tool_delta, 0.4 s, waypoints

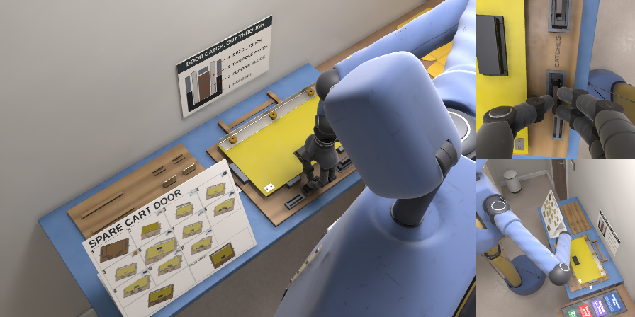R 236 1347 893, -5 100 -3, 61 1 -80, 3, tips 0 -14 176, 15 11 178, -15 11 178. Base. Camera 1402, 0 81 58, 100 -1 0

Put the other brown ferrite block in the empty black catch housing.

R508502507502495501497t500508497i500495498m500494498 B500500500
